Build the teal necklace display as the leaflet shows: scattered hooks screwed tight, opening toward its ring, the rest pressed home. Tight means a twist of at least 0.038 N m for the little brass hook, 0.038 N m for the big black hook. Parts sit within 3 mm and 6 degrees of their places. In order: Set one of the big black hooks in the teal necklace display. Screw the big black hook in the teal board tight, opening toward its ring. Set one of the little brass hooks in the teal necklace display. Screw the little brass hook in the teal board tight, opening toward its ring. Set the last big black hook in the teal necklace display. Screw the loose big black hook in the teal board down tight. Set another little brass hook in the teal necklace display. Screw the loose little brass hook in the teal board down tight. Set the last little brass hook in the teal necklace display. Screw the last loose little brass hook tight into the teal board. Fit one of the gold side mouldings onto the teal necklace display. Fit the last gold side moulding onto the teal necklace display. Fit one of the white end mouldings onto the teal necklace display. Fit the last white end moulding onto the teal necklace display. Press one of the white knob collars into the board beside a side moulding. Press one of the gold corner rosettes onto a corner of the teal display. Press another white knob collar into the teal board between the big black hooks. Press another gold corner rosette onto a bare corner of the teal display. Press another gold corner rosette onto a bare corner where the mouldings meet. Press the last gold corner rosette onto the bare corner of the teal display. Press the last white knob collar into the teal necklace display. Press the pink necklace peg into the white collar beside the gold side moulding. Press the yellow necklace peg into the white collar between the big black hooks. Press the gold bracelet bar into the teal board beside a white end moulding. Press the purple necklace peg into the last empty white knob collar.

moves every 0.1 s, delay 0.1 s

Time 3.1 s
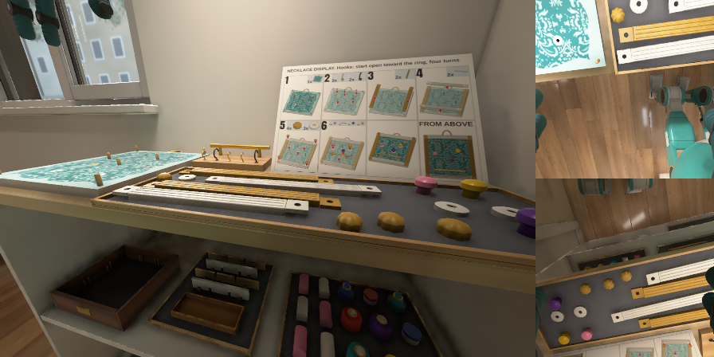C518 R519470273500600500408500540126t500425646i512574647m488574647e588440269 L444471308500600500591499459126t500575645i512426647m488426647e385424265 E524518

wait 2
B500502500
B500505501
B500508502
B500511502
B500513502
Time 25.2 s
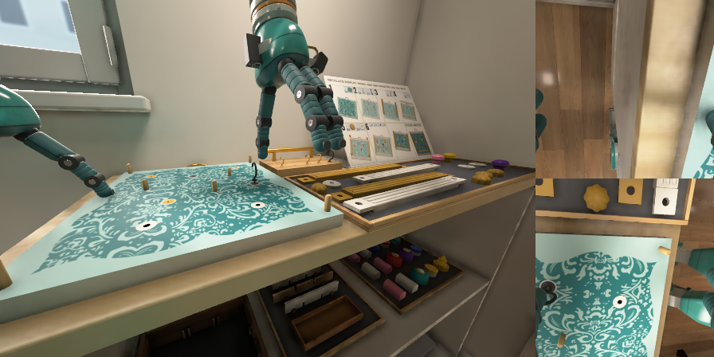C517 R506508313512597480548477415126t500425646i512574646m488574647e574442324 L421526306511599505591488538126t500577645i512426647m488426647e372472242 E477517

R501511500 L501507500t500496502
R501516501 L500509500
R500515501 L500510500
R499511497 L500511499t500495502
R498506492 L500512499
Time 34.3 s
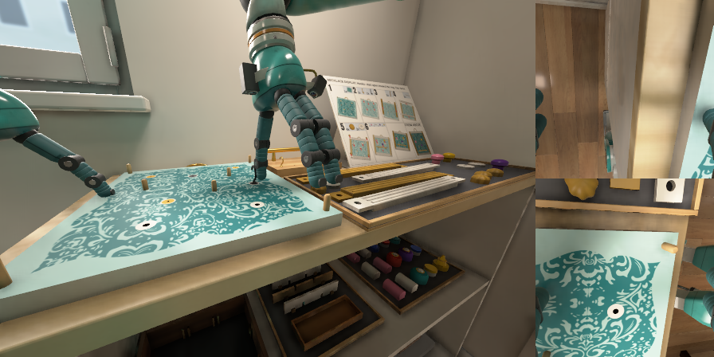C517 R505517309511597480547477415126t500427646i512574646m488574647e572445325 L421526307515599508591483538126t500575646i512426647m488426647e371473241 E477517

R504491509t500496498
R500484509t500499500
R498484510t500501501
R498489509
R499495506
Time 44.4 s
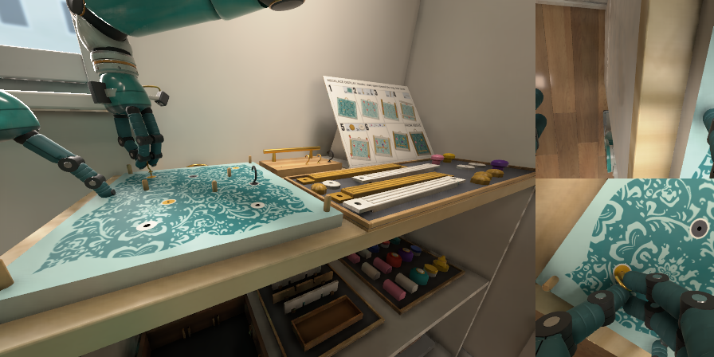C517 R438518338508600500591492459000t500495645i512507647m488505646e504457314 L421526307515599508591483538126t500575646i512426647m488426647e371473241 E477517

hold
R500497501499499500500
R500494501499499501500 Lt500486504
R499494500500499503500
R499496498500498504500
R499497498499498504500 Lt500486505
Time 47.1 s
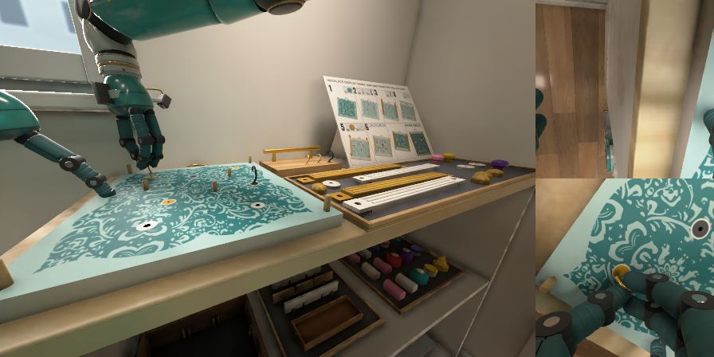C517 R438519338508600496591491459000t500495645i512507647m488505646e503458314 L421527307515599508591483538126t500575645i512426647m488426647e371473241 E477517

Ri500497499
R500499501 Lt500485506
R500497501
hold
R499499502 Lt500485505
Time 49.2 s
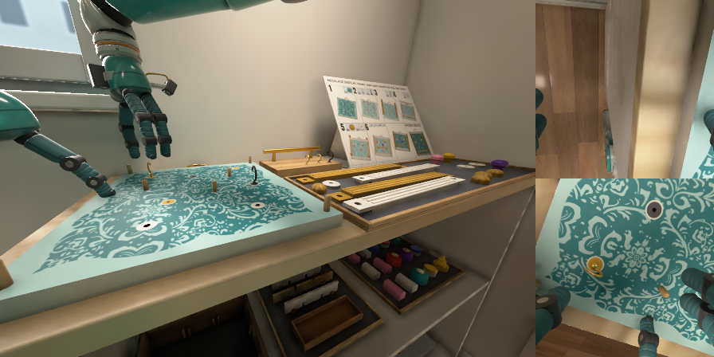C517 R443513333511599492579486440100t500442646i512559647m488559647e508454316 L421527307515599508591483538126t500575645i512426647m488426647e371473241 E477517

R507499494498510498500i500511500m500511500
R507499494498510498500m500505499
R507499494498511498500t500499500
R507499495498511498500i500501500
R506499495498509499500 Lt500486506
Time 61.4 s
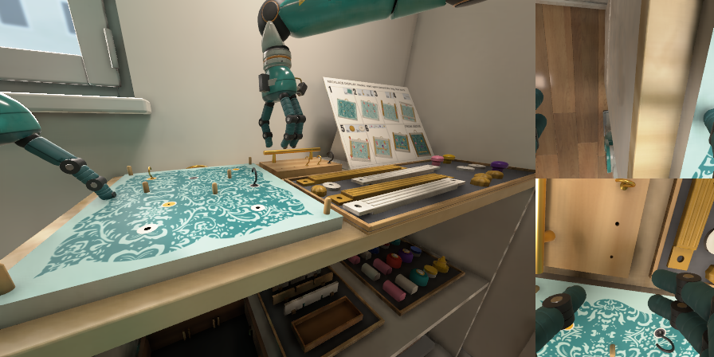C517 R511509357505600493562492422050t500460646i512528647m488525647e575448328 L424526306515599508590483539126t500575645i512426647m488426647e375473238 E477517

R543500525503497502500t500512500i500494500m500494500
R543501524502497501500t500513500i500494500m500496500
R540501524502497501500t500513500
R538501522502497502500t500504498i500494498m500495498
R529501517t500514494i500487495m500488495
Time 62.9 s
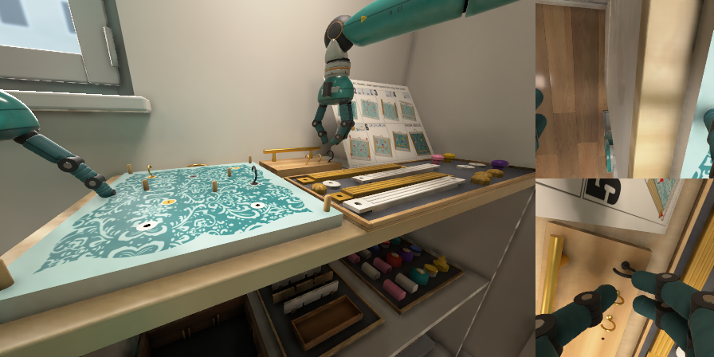C517 R542511373500600500567500426012t500485645i512514647m488514646e592450318 L421527307515599508591483538126t500576646i512426647m488426647e371473240 E477517

R500513500
R500510501 Lt500485505
R499506501
R499503501
hold
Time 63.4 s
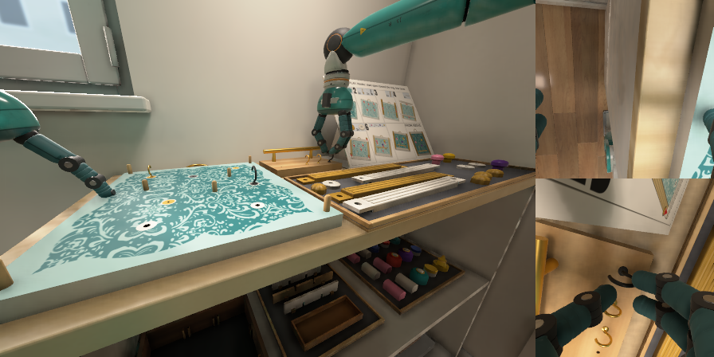C517 R542517372500600500567500426012t500485645i512514647m488514646e593452318 L421527307515599508591483538126t500575646i512426647m488426647e371473240 E477517

Rt500503500i500496500m500496500
Rt500504500i500495500
Rt500504500i500495500m500495500
Rt500504500i500495500m500495500 Lt500486505
Rt500504500i500495500m500495500
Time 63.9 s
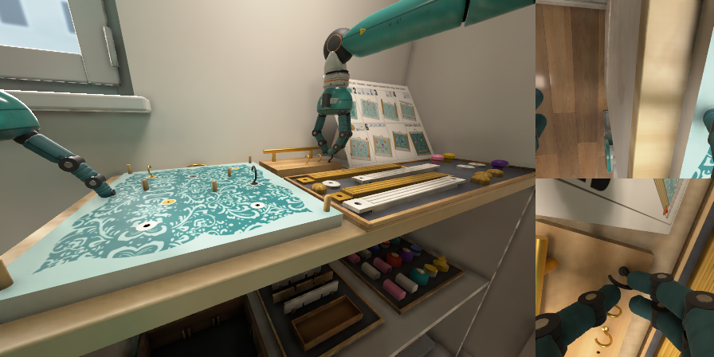C517 R542517372500600500567500426006t500488645i512510647m488511646e593452318 L421527307515599508591483538126t500575646i512426647m488426647e371473240 E477517

Rt500504500i500495500m500495500
Rt500504500m500496500
Rt500501499i500498499m500499499
Rt500501499
Rt500502499i500496498m500499499
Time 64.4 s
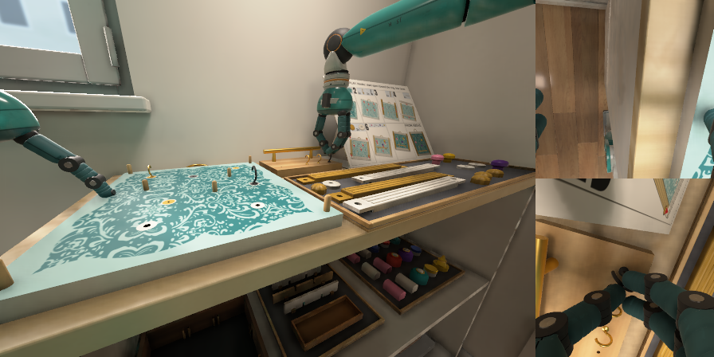C517 R542517372500600500567500426000t500492645i512506647m488505646e593452318 L421527307515599508591483538126t500576646i512426647m488426647e371473240 E477517

hold
Ri500497499
hold
R500500501
R500497501
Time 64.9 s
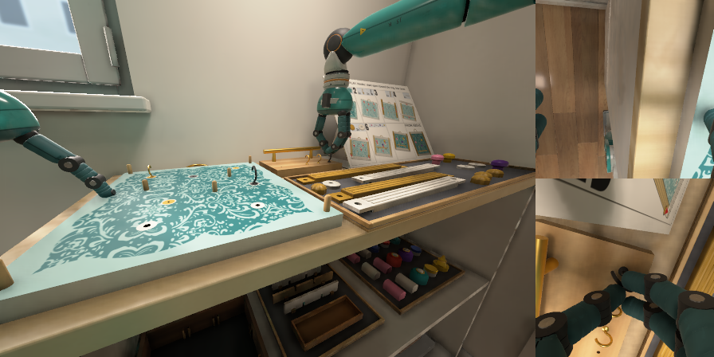C517 R542517372500600500567500426000t500492645i512506647m488504646e593452318 L421527307515599508591483538126t500576646i512426647m488426647e371473240 E477517

R499492501
R498485501e498491499
R495479500
R482478494
R468481487
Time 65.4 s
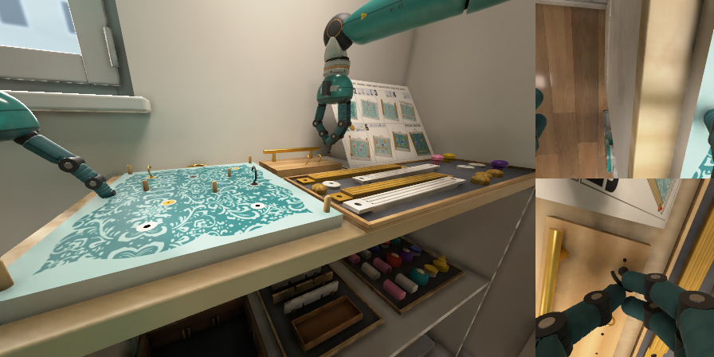C517 R540509371500600500567500426000t500492645i512506647m488504646e592449318 L421527307515599508591483538126t500576646i512426647m488426647e371473240 E477517

R458489484 Lt500486504
R453497481499499500500
R451501481499497500500
R450501480500495500500e470495510
R451501480500493500500 Lt500486505
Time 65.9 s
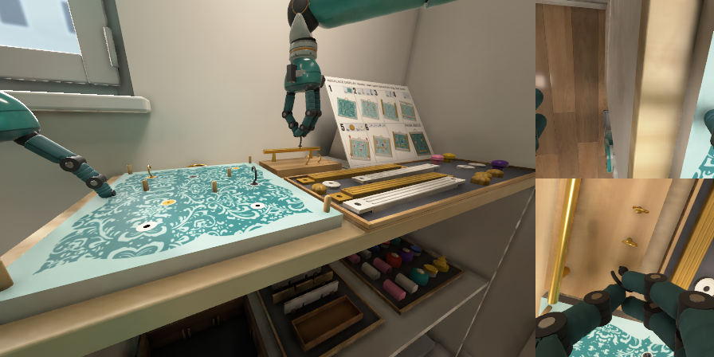C517 R516505361500600499569500428000t500492645i512506647m488504646e582447322 L421527307515599508591483538126t500576645i512426647m488426647e371473240 E477517

R452500481500491500500
R452501481500490500500
R452501481500491501500 Lt500485506
R451501480499491501500
R451501480499490500500
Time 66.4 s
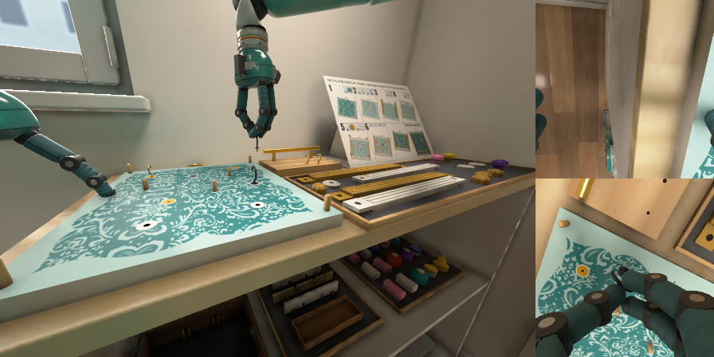C517 R490505350500600500580500440000t500492645i512506647m488504646e563446327 L421527307515599508591483538126t500576645i512426647m488426647e371473241 E477517

R452502481500490500500
R452504481500490501500e459498497
R455509482500490501500e460502496 Lt500484505
R461515484500491500500
R474517490500493500500
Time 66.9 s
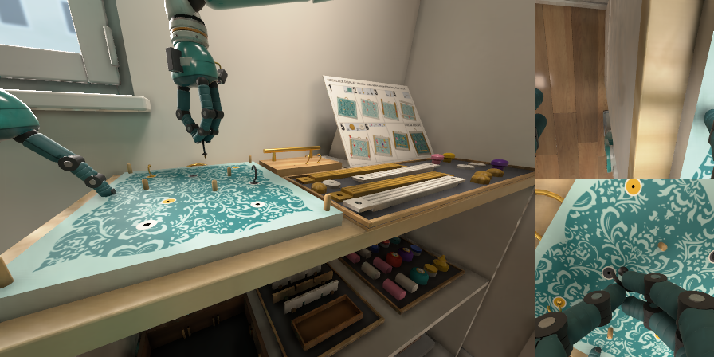C517 R464507339500600499590499457000t500492645i512506647m488504646e540447327 L421526307515599508591483538126t500575645i512426647m488426647e371473241 E477517

R486516495500495500500
R494510499
R498504501500499501500
hold
hold
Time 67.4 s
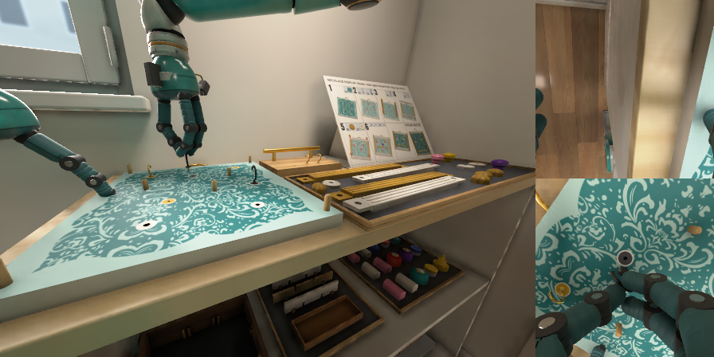C517 R459512337500600500593500463000t500492645i512506647m488504646e533450327 L421526307515599508591483538126t500575645i512426647m488426647e371473241 E477517

R501503503500501500500
R502505504499502501500
R503506505499502501500
R502505505499502501500
R501504504
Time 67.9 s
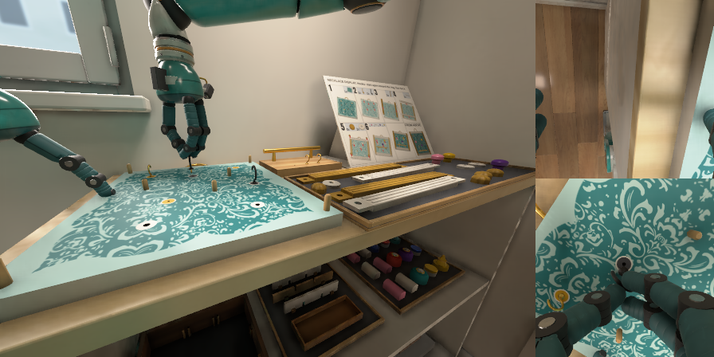C517 R460514338499600499592501460000t500492645i512506647m488504646e534451327 L421526307515599508591483538126t500575645i512426647m488426647e371473241 E477517

hold
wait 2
R500502501
R500503501500501499500
R499504501 Lt500485506
R499504501500500500500
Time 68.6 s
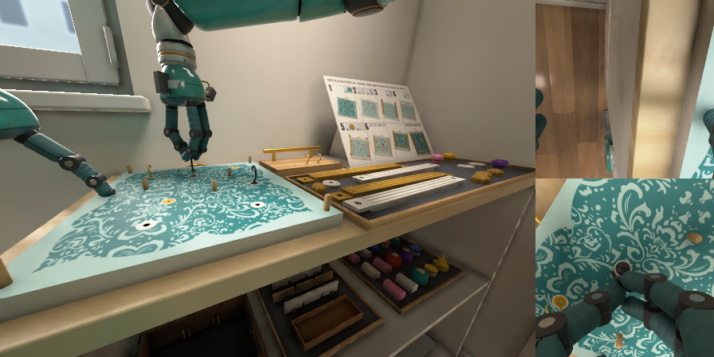C517 R460515339499600499591500459000t500492645i512506647m488504646e535452327 L421526307515599508591483538126t500575645i512426647m488426647e371473241 E477517

R499504501
R500504501
Lt500484505
hold
R499500501 Lt500485505
R499498501
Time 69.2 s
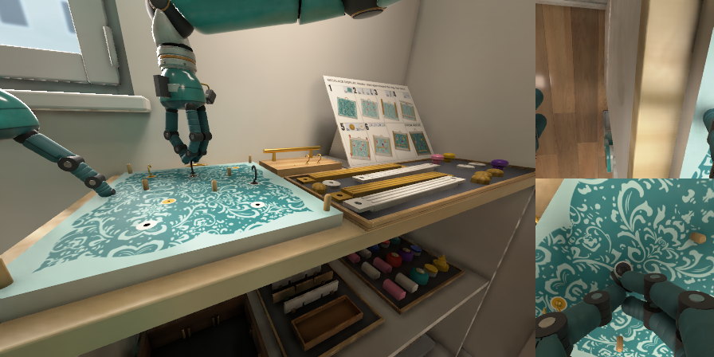C517 R460516338499600499591501459000t500492645i512506647m488504646e535452327 L421526307515599508591483538126t500575646i512426647m488426647e371473241 E477517

Lt500485505
hold
Rt500502499
Lt500486505
hold
Rt500501500i500499500
R500500502t500499500i500501500m500501500 Lt500486504
R500498501t500497500i500502500m500502500
R500496501t500496500i500504500m500504500
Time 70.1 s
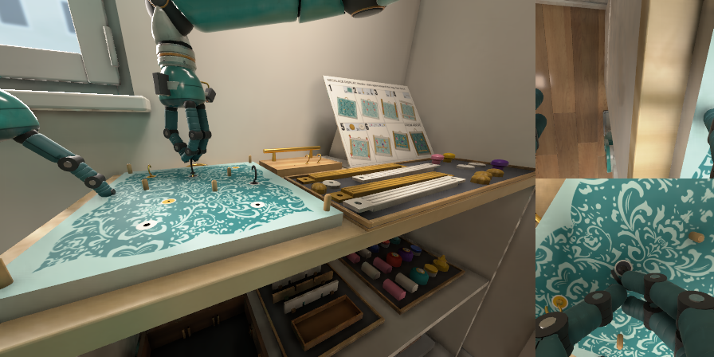C517 R460515338499600499591501459000t500493645i512506647m488504646e535452327 L421526307515599508591483538126t500575646i512426647m488426647e371473240 E477517

R501494500499502499500t500492500i500509500m500509500
R502493499499504498500t500484501i500517500m500517501
R503494497499505498500t500477501i500523500m500524501
R504496496499506498500t500473500i500527500m500528501 Lt500485505
R505497496499508497500t500472500i500528500m500529500
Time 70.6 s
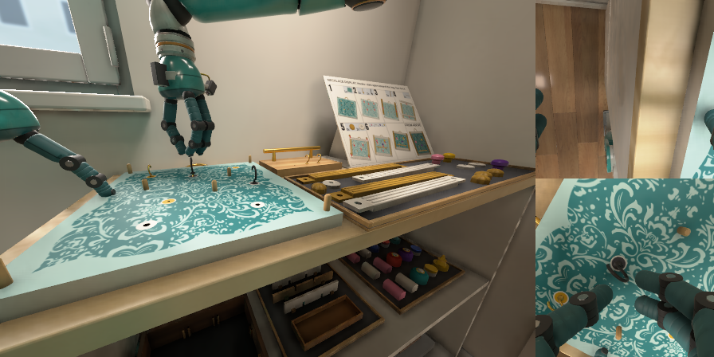C517 R461512338500600498590499455018t500481645i512517647m488516646e535450327 L421526307515599508591483538126t500576645i512426647m488426647e371473241 E477517

R505498496499509497500t500472500i500529500m500529500 Lt500485506
R505499495498509497500t500473500i500529500m500529500
R506499495498509497500t500474500i500528499m500528500
R507499494498510497500t500483500i500517500m500517500
R507500494497510497500i500511499m500511499 Lt500484505
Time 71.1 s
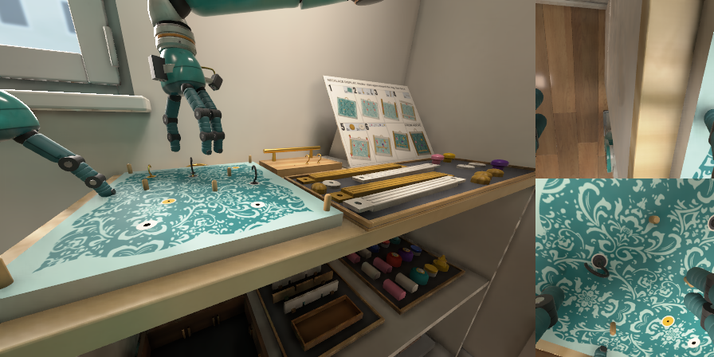C517 R464510334505600495580493441110t500436646i512563648m488563648e536448327 L421526307515599508591483538126t500576645i512426647m488426647e371473241 E477517

R507500495497510496500t500496499
R507500495497510496500t500497499
R507499494497510497500
R507499494497510497500
R506499495497510497500
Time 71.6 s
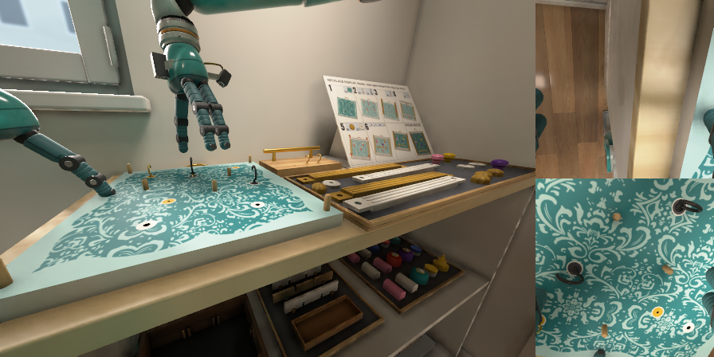C517 R469509330510599489567485427126t500425645i512574647m488574647e537448327 L421526307515599508591483538126t500575645i512426647m488426647e371473241 E477517

R505500495497509498500
R505500496498508498500
R505500496498508498500
R505500497498507498500
R504500498498505499500
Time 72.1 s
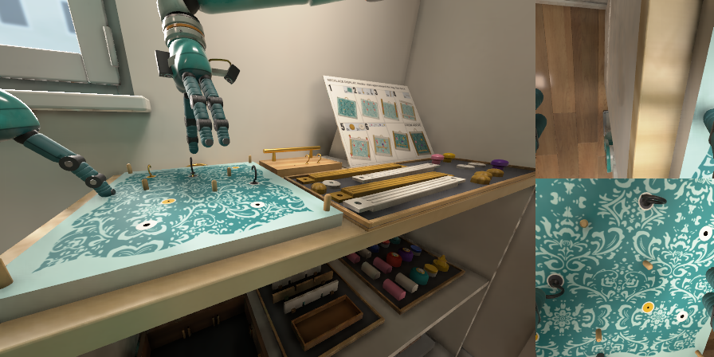C517 R472508327511598483553479418126t500424645i512574647m488574647e539447327 L421526307515599508591483538126t500575645i512426647m488426647e371473241 E477517

hold
R500501500499501500500
hold
hold
R499508501
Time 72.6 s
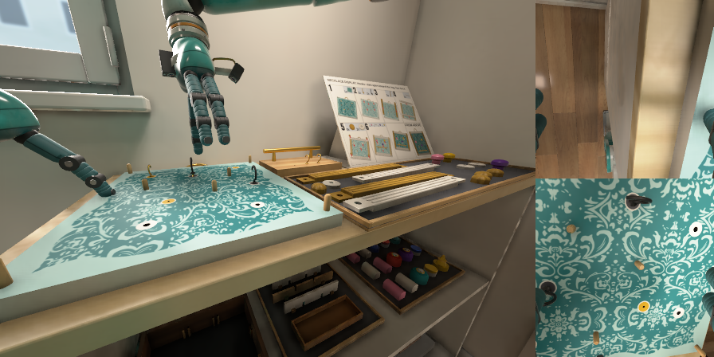C517 R473508325511597480548477415126t500424645i512574647m488574647e541447327 L421526307515599508591483538126t500575645i512426647m488426647e371473241 E477517

R499516501e499505501
R499518501e497505501
R499514500
R499508495
R498504490
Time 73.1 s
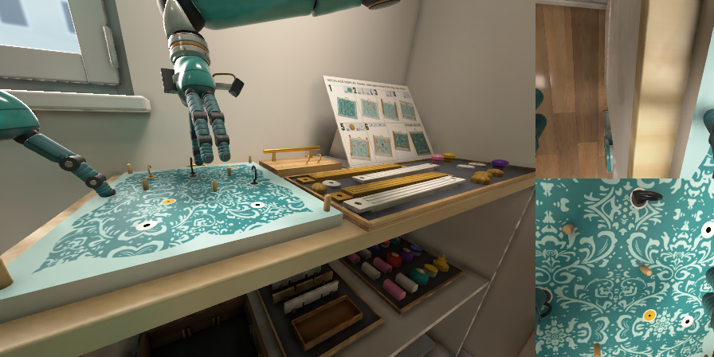C517 R473515325511597480548477415126t500424645i512574647m488574647e540450328 L421526307515599508591483538126t500575645i512426647m488426647e371473241 E477517

R493502490
R488501493
R486501498
R486501503
R488501509
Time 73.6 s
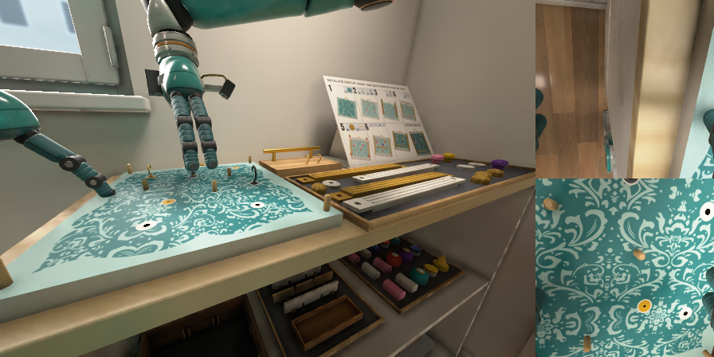C517 R469516321511597480548477415126t500425645i512574647m488574647e536450327 L421526307515599508591483538126t500575645i512426647m488426647e371473241 E477517

R492501513
R498501515
R503501515
R508501512 Lt500484506
R512502507
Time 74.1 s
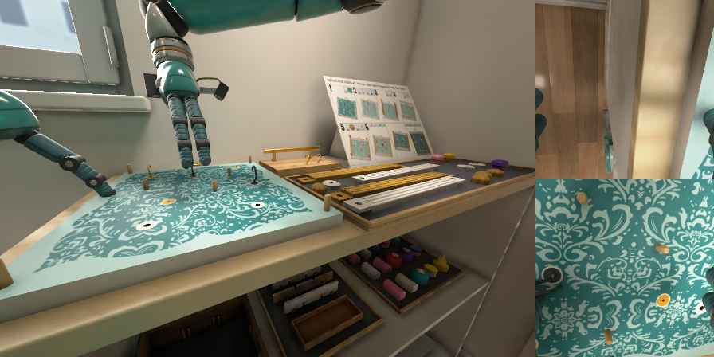C517 R466515327511597480548477416126t500426646i512574647m488574647e533451327 L421526307515599508591483538126t500575645i512426647m488426647e371473241 E477517

R514502501
R513501497
R509501492
R504501488 Lt500485505
R498501487
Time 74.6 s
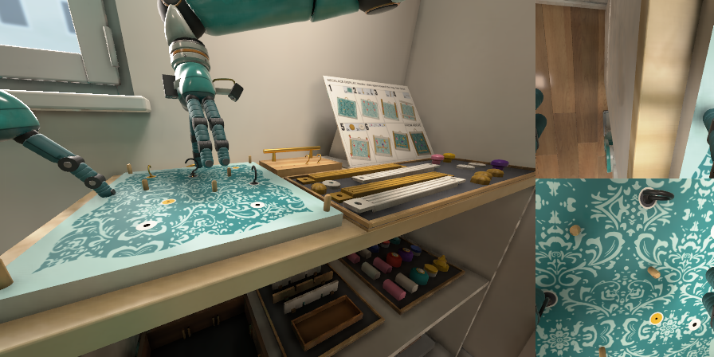C517 R473516326511597481548478415126t500424645i512574647m488574647e540451328 L421526307515599508591483538126t500575646i512426647m488426647e371473240 E477517

R493500489t500501501
R488501493
R485501497t500501501
R486501503t500501500
R488501509 Lt500486505
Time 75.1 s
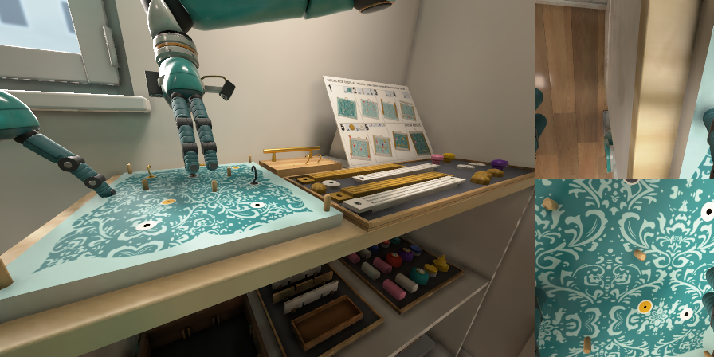C517 R469516321511597480548477415126t500425646i512574647m488574647e536451327 L421526307515599508591483538126t500575646i512426647m488426647e371473240 E477517

R493501513
R498502515t500498499
R504502515
R508501512t500497499
R512501507 Lt500486505
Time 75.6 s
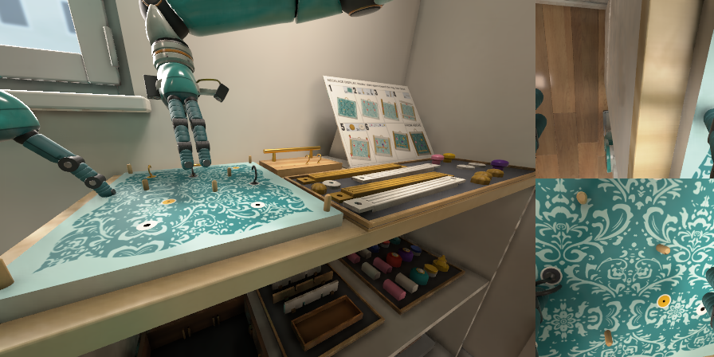C517 R466516326511597480549477416126t500426646i512574647m488574647e534452327 L421526307515599508591483538126t500576646i512426647m488426647e371473241 E477517

R514501502
R512501496
R509501491e509495502
R504501488t500501500e504495499 Lt500486504
R499500488t500502500
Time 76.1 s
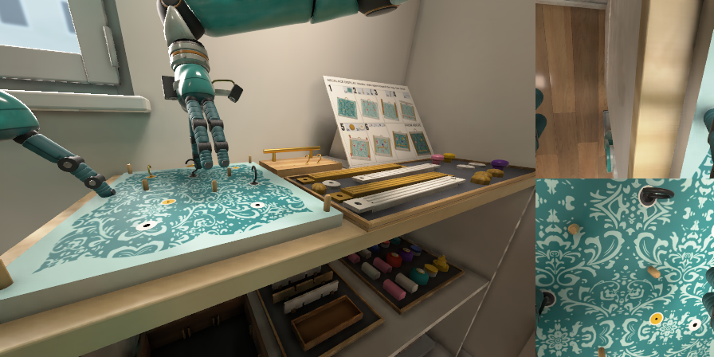C517 R472516326511597480548478415126t500423645i512574647m488574647e540451328 L421526307515599508591483538126t500576646i512426647m488426647e371473240 E477517

R498501493
Rt500502501
hold
hold
R494501497
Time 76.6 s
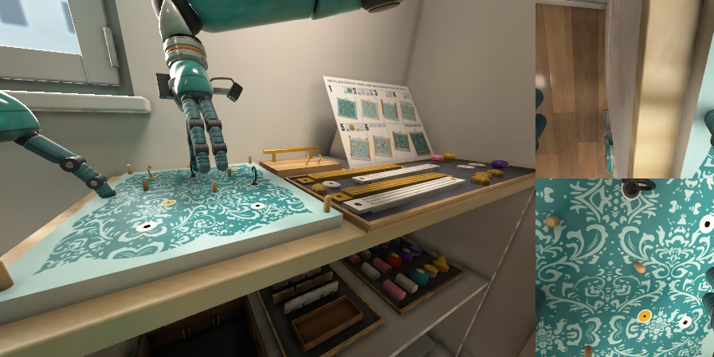C517 R473516322511597480548477415126t500425645i512574647m488574647e540450328 L421527307515599508591483538126t500576645i512426647m488426647e371473240 E477517

R489501495 Lt500485505
R486501498 Lt500485506
R486501503
R488501509
R492502513
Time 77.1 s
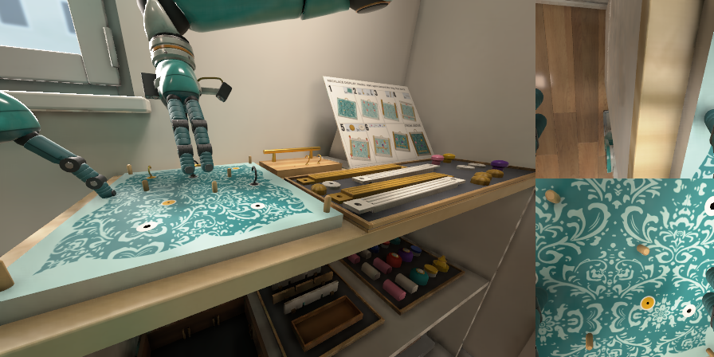C517 R468516321511597480548477415126t500426646i512574647m488574647e535451327 L421527307515599508591483538126t500576645i512426647m488426647e371473240 E477517

R498502515t500498499
R504502515
R509501512
R512501508 Lt500484505
R513501501
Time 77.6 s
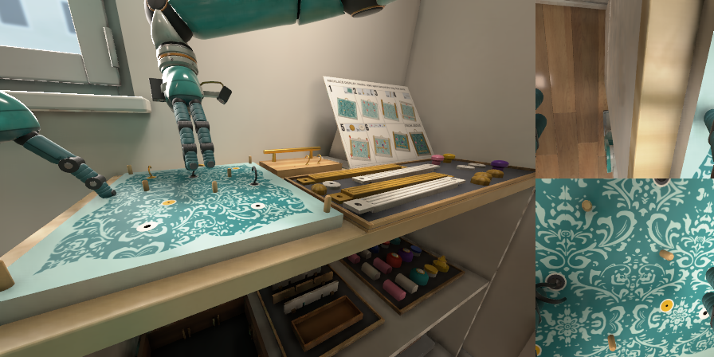C517 R467517327511597480548477416126t500425646i512574647m488574647e535452327 L421527307515599508591483538126t500576645i512426647m488426647e371473240 E477517

R513501496
R509501491
R504501488
R497500487
R492500489
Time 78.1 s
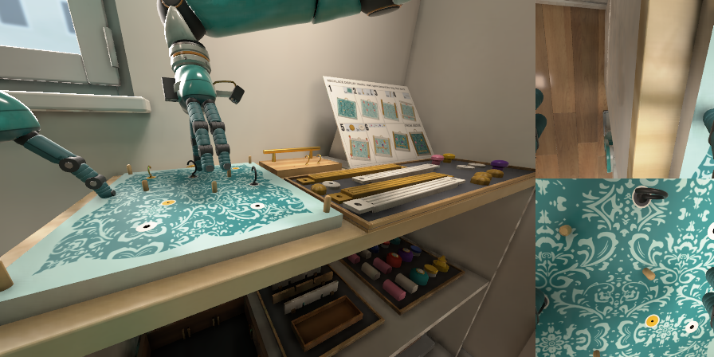C517 R473517324511597480548477415126t500424645i512574647m488574647e541451328 L421527307515599508591483538126t500575645i512426647m488426647e371473240 E477517

R488501493t500501501 Lt500485505
R486501498t500501501
R486501504
R488501509
R493502513
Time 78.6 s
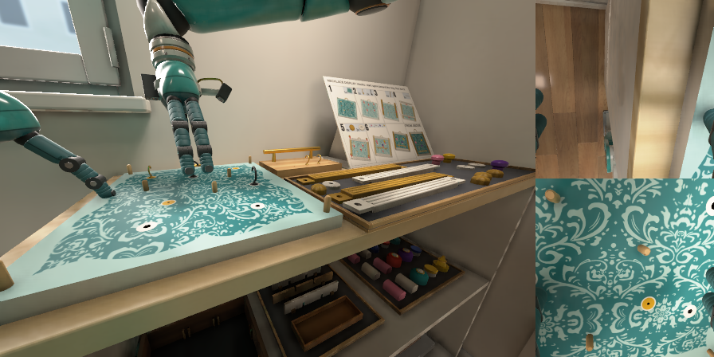C517 R468517321511597480548477415126t500426646i512574647m488574647e535452327 L421527307515599508591483538126t500575645i512426647m488426647e371473240 E477517

R498502515t500499499
R504501514
R509501512t500498499
R512501507t500498499
R513501501
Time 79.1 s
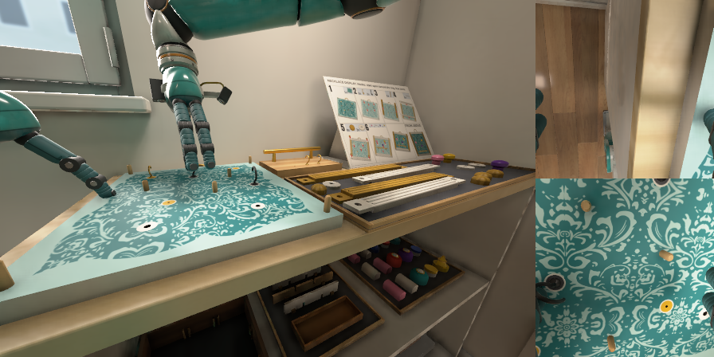C517 R468517327511597480549477416126t500425646i512574647m488574647e535453327 L421527307515599508591483538126t500575645i512426647m488426647e371473240 E477517

R512501496
R509501492t500501500
R505501488e505494500
R502500487t500502501
R498500491t500502501
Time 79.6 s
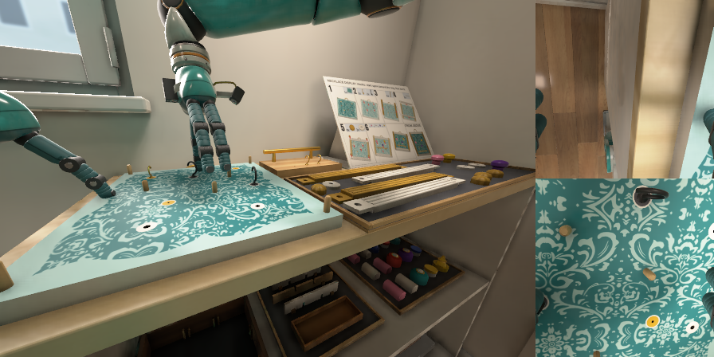C517 R473517324511597480548477415126t500423645i512574647m488574647e541451328 L421527307515599508591483538126t500575645i512426647m488426647e371473240 E477517

R495501496
R494500499t500502501
R494500500
R494501500
R495501500
